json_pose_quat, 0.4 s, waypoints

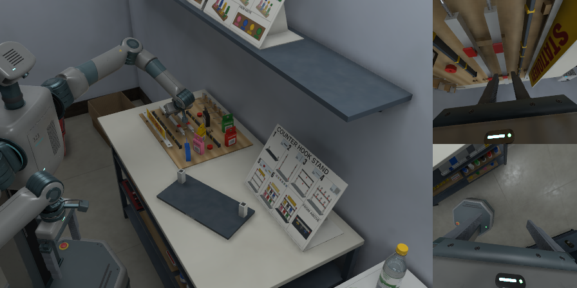R 353 -408 1014, 0 0 -100, 0 -100 0, 128. L 425 647 824, -41 57 -71, -81 -59 0, 36. Base. Camera 876 -1140 1999, -10 80 -60, 99 12 0
{"right": {"position": [0.353, -0.408, 1.014], "rotation": [0.000, 1.000, 0.000, -0.001], "gripper": 0.128}, "left": {"position": [0.425, 0.647, 0.824], "rotation": [0.173, -0.824, 0.421, 0.339], "gripper": 0.036}, "base": [0.000, 0.000, 0.000]}

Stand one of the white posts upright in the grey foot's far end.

{"right": {"position": [0.354, -0.408, 1.014]}, "left": {"position": [0.428, 0.647, 0.794]}}
